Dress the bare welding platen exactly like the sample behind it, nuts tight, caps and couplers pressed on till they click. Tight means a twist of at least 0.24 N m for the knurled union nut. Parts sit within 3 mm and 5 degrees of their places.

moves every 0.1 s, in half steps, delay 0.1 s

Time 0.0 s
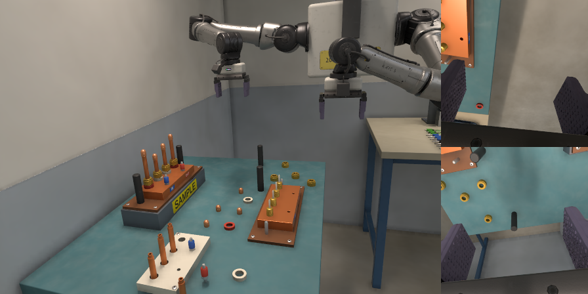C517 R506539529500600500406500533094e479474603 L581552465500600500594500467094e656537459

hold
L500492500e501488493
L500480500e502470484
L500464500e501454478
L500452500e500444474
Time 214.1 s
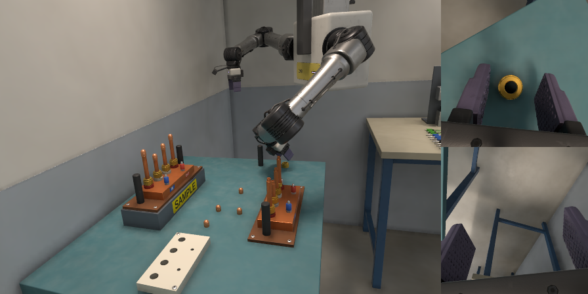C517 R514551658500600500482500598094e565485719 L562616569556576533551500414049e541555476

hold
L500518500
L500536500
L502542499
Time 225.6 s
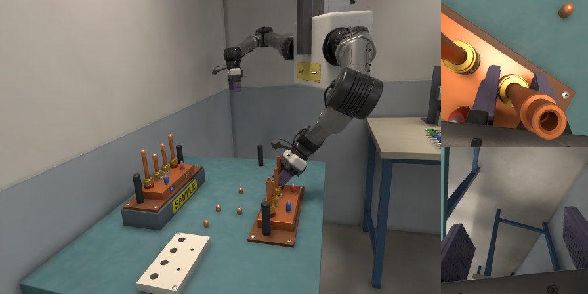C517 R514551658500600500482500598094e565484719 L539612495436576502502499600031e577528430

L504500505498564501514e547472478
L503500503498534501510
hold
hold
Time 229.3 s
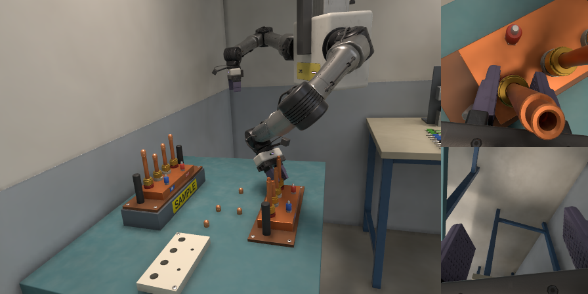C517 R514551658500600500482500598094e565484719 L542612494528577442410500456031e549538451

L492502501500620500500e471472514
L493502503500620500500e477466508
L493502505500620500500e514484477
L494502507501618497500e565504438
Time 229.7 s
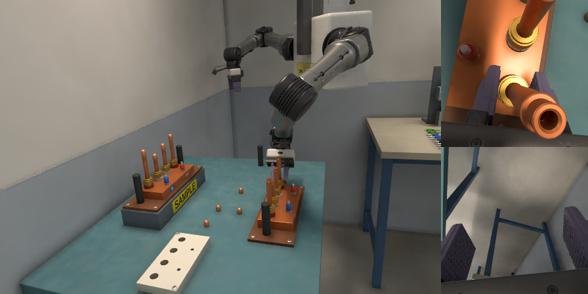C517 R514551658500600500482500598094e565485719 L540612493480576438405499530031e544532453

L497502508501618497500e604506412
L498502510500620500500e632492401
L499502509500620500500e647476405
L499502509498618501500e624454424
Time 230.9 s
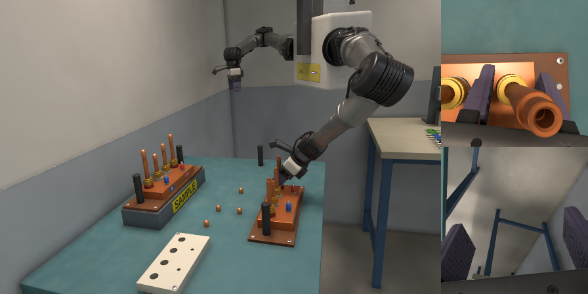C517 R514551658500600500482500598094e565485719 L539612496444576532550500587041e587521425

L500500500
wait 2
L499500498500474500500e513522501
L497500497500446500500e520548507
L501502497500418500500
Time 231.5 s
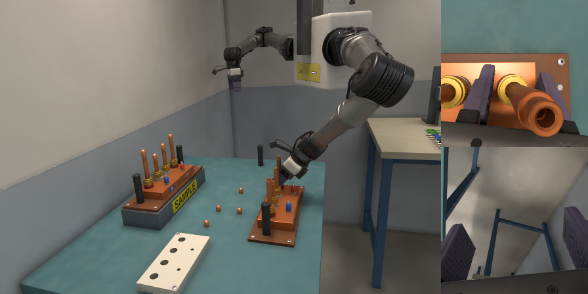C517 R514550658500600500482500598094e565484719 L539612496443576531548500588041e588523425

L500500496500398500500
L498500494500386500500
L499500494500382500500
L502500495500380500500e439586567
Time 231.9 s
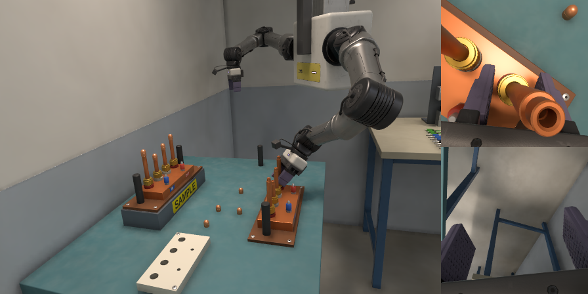C517 R514551658500600500482500598094e565484719 L539612495436577492487500599041e584538431

L505500496500380500500e441572566
L505500496498390501500
L506500498497400499500e451532549
L506502499499402498500e421486538
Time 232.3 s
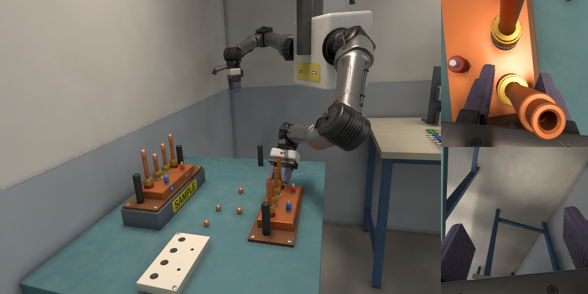C517 R514550658500600500482500598094e565484719 L540612494469577444412499547041e573554444

L502498499500394500500e419466530
L502496499498384501500e439462519
L507500501499380498500e450452506
L505500502499380498500e456436495
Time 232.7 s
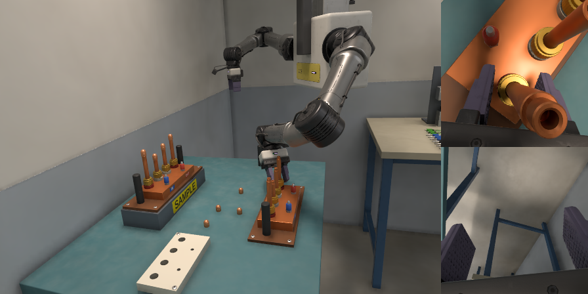C517 R514550658500600500482500598094e565484719 L541612494517577438404500473041e559550450

L502498504500380500500e481442480
L502498504501388502480
L503500503502408499500e532490469
L503500501502446499500
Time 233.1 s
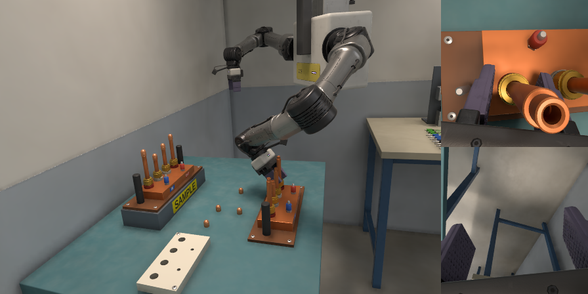C517 R514550658500600500482500598094e565484719 L542612495558576472457499410041e556540446

L498500501500502500500
L497502497501552502500
L496502495501590502500
L494502496500612500500
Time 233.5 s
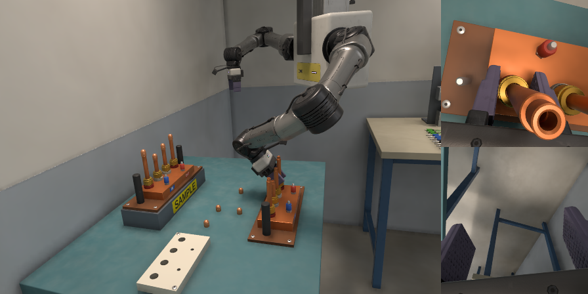C517 R514551658500600500482500598094e565484719 L543612495560576476463500407031e556540446

L492502497500620500500e454486535
L491502499500622500500
L492502501500622500500
L492502501500620500500e471472514
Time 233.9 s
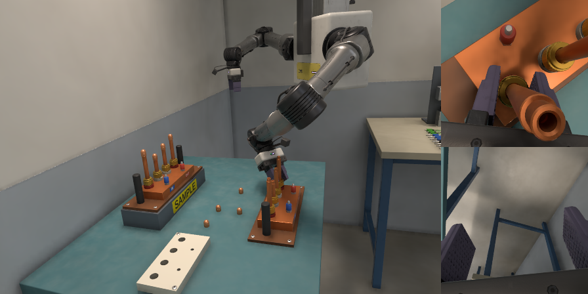C517 R514551658500600500482500598094e565484719 L541612493522576439406500465031e548537452

L493502503502620499500e480466504
L493502505502620499500e516484476
L494502507502620499500e566504440
L497502508500620500500e602504413
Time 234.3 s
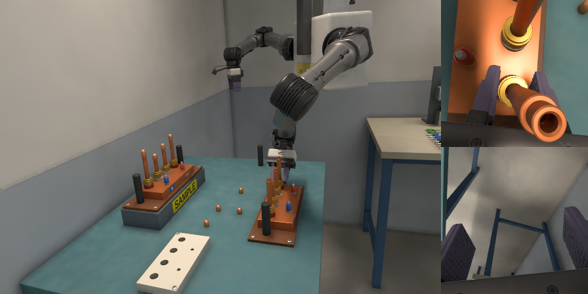C517 R514551658500600500482500598094e565484719 L540612494468576444413499549031e545532451

L498502510500622500500e631492403
L500502511500622500500e646478408
L502502510498620501500e625456425
L504500509498610501500e585442449
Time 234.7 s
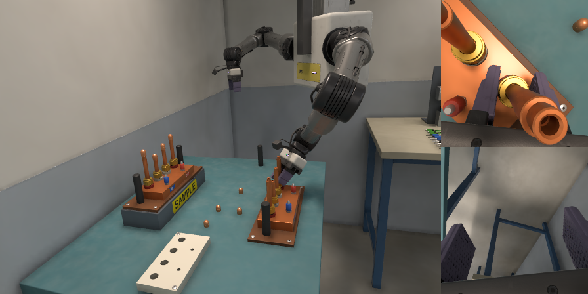C517 R514551658500600500482500598094e565484719 L539612495437577488481499598031e571531433

L505500507498590501500e563458469
L506500504498566501514e550476479
L505500502498536501511
hold
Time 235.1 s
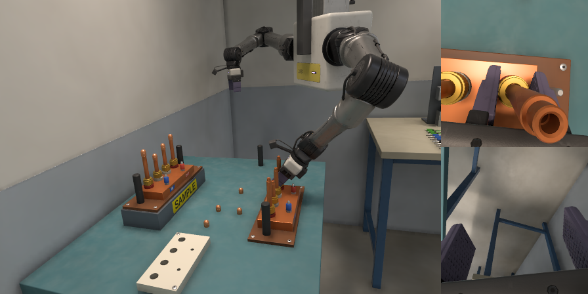C517 R514551658500600500482500598094e565485719 L539612496442576529544500590030e585522426

hold
hold
hold
hold
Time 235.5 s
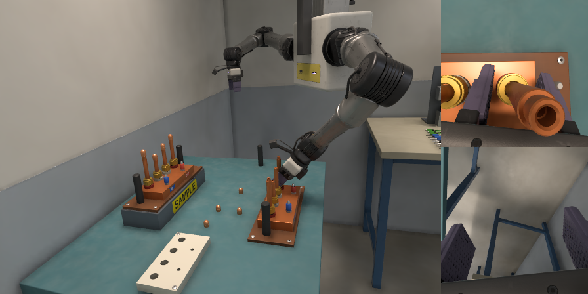C517 R514550658500600500482500598094e565484719 L540612496444576532549500587041e586521425

hold
L498500501500476500500e518526501
L497500499500446500500e524550505
L500502496502418499500
L498500494500398500500
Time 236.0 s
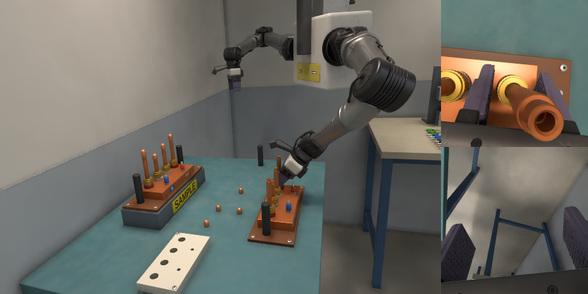C517 R514550658500600500482500598094e565484719 L539612496439577521532500595041e589526426

L497498493500386500500
L502500495500382500500
L504502494500380500500e441586566
L505500496498380501500e442574568
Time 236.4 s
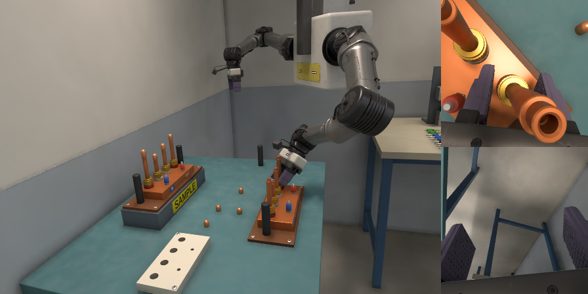C517 R514550658500600500482500598094e565484719 L539612495442577472456499590041e581543434

L503498497498390501500
L504500498499402498500e455532547
L506502498499406498500e422488537
L501498497498398501500e417466529
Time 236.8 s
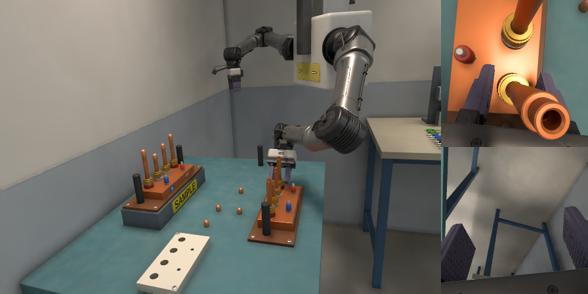C517 R514551658500600500482500598094e565484719 L541612494480577440405500531041e571555446

L502496499498386501500e437464520
L507498501499380498500e451454508
L508500503501380497500e458438494
L503498503500380500500e477440482
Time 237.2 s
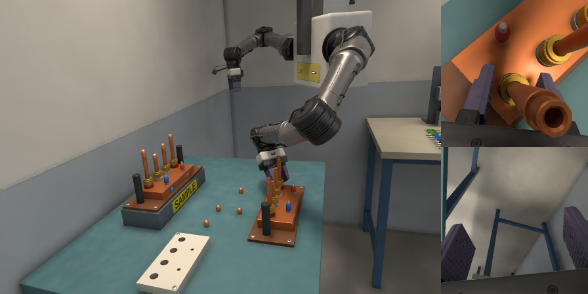C517 R514550658500600500482500598094e565484719 L542612494529576442411500455041e557548450

L502498504500386500480e510466472
L502500504502406499500
L501502502503440501500
L500502500501496502500
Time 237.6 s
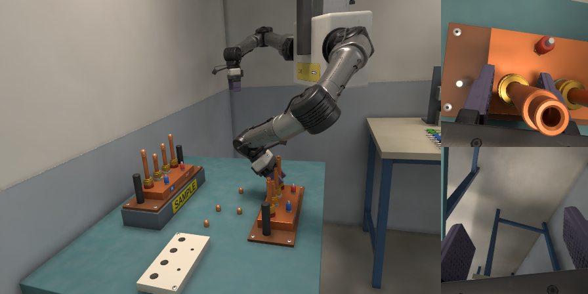C517 R514550658500600500482500598094e565484719 L542612495562576480470500405041e557540445

L499500498500548500500
L497500497500588500500e457494531
L496500495500610500500
L494500496500620500500
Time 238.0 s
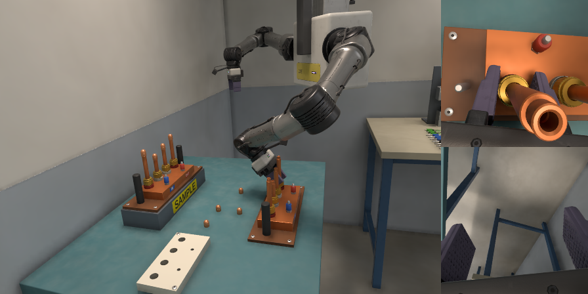C517 R514551658500600500482500598094e565484719 L542612494555576467448500414031e554540447

L492500497500622500500e462482527
L493500499500620500500
L492500501500620500500e470470517
L493500503500620500500
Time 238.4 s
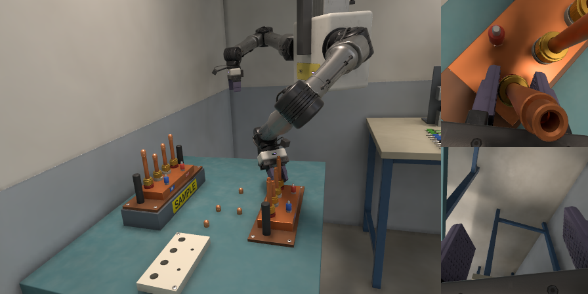C517 R514551658500600500482500598094e565484719 L541612493510576436401500484031e546537452

L493502505500620500500e510482478
L493502505500620500500e558502443
L496502506499620498500e599504415
L497502508499620498500e630494401
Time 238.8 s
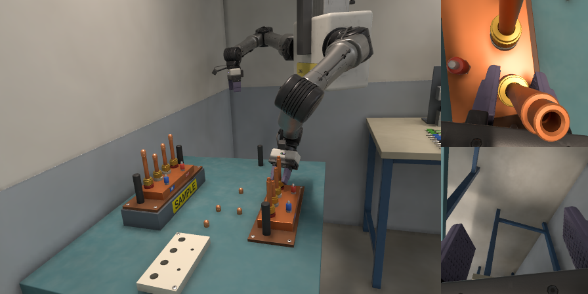C517 R514551658500600500482500598094e565484719 L540612494458576451424499565031e549533448

L499502509500620500500e648478403
L499500509500620500500e628454422
L501500508498612501500e588442447
L503500507498592501500e563452465
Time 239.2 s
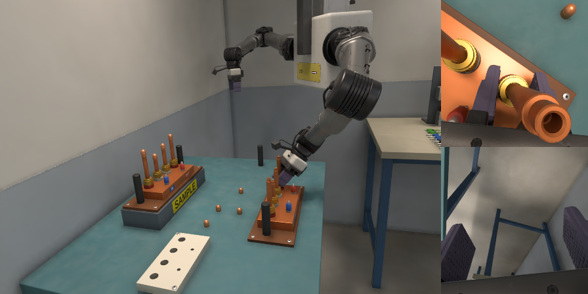C517 R514551658500600500482500598094e565484719 L539612495436576501500499600031e576528430

L504500505498568501514e550474479
L503500503498538501510
hold
hold
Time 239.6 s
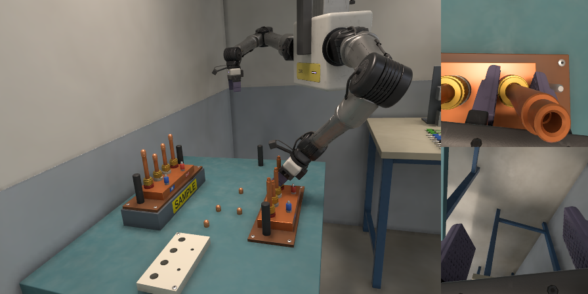C517 R514551658500600500482500598094e565484719 L539612496443576532548499588031e586522425

hold
hold
hold
hold
L500500500500476500500e518526501
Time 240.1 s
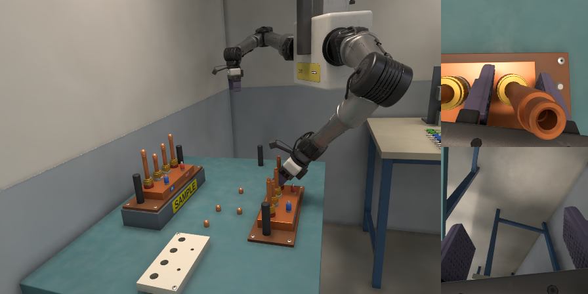C517 R514550658500600500482500598094e565484719 L539612496444576532549500587041e586521425

L499500498500446500500e524550505
L500500496500418500500
L498500494500398500500
L498500494500386500500
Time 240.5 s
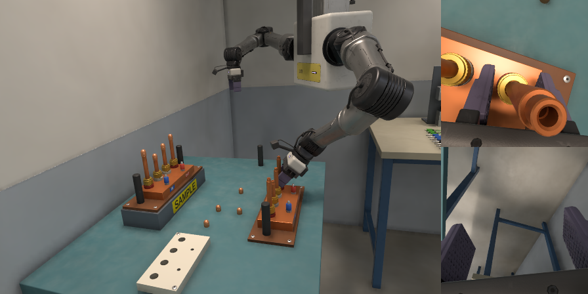C517 R514551658500600500482500598094e565484719 L539612495436576505507500600041e589530427

L500500496500382500500
L504500494500380500500e443586565
L504500494498380501500e444574567
L503500497498388501500
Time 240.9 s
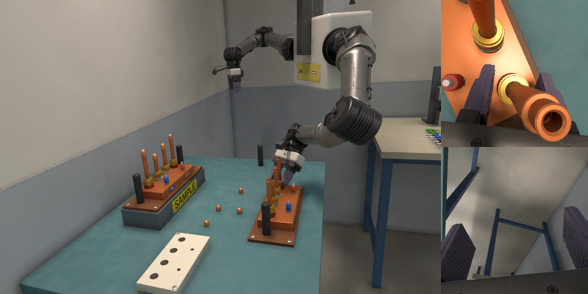C517 R514551658500600500482500598094e565484719 L540612494454577455430499571041e578548438

L504500498499398498500e448528550
L507502497499398498500e419484539
L503498497498390501500e413460530
L502498499498384501500e430452519
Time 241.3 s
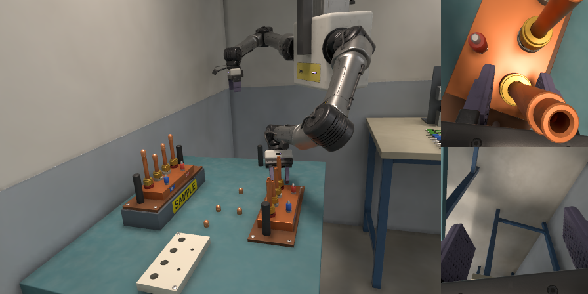C517 R514551658500600500482500598094e565484719 L541613494498577436400500502041e566553448

L505498502499380498500e444444506
L505498502502380499500e458434494
L503498503500378500500e491452478
L502498506500388500480
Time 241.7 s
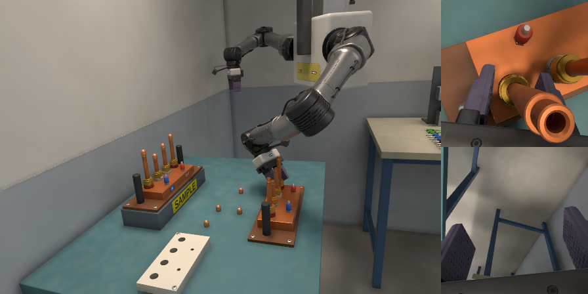C517 R514550658500600500482500598094e565484719 L542612494548577457433500426041e554542449

L502500506502412499500
L501500502502454499500
L499502498500508500500
L497502497501556502500
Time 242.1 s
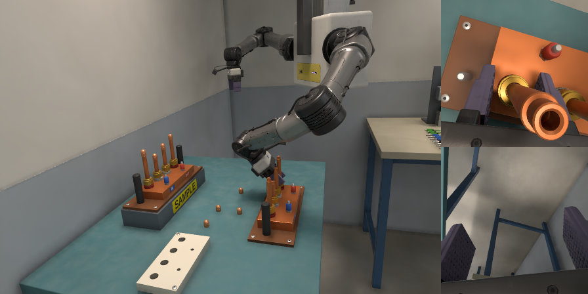C517 R514551658500600500482500598094e565484719 L543612495563576485477500403036e559541444

L497500497501592502500e457490531
L496500495500612500500
L494500496500620500500
L494500496500622500500e462480527
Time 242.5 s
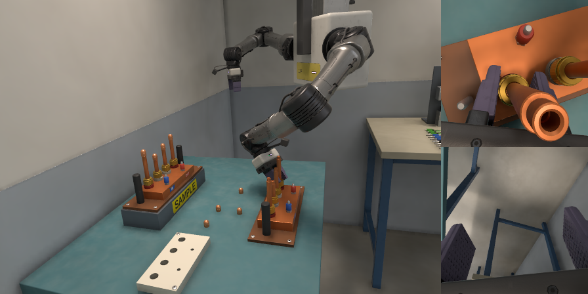C517 R514550658500600500482500598094e565484719 L542612494540577449421500439030e551539449

L493500499500620500500
L494500501498620501500
L492500501500620500500
L493502503500620500500e519486472
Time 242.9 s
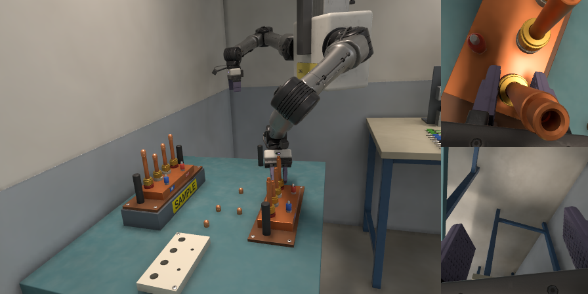C517 R514551658500600500482500598094e565484719 L540612494486576437402500522030e545535453

L493502505500618500500e569506436
L496502506500618500500e608506411
L497502508500620500500e634488400
L498500510500620500500e648472403
